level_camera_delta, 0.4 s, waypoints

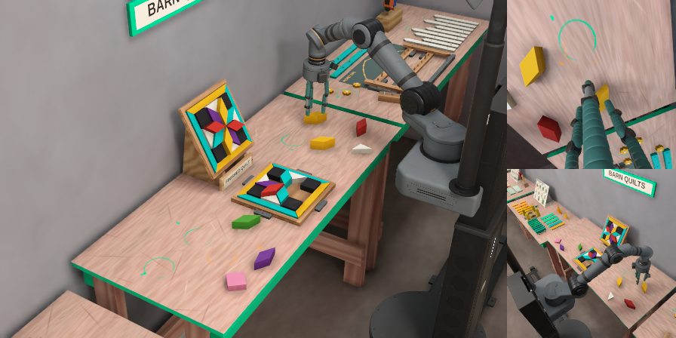R 234 1291 2360, 0 100 -1, -97 0 23, 57. Base. Camera 1377, 0 55 83, 100 0 0

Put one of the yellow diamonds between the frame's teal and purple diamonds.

R514516545501501500500
